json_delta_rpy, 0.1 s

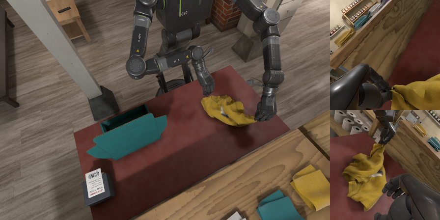R 393 -64 137, 0 0 -100, 98 17 0, 47, tips 16 16 124, 21 78 125, 4 78 126, -13 78 122, -28 80 109. L 672 90 104, 14 -10 -99, -81 56 -17, 0, tips 18 -38 125, 22 -53 126, 7 -50 127, -13 -47 121, -27 -49 110. Base. Camera 826 -492 932, -45 17 -88, 44 90 -5

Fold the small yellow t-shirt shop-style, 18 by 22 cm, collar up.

{"left": {"position": {"x": 0.7, "y": 0.1, "z": -7.1}, "rotation": {"roll": 0.6, "pitch": 1.0, "yaw": -1.0}, "thumb": {"thumb_x": -1.0, "thumb_y": 9.6, "thumb_z": 6.0}, "index": {"index_x": 1.1, "index_y": -8.2, "index_z": 4.1}, "middle": {"middle_x": -0.6, "middle_y": -5.7, "middle_z": 2.1}, "ring": {"ring_x": -1.0, "ring_y": -4.2, "ring_z": 1.0}, "little": {"little_x": -2.0, "little_y": -4.2, "little_z": 1.0}}}
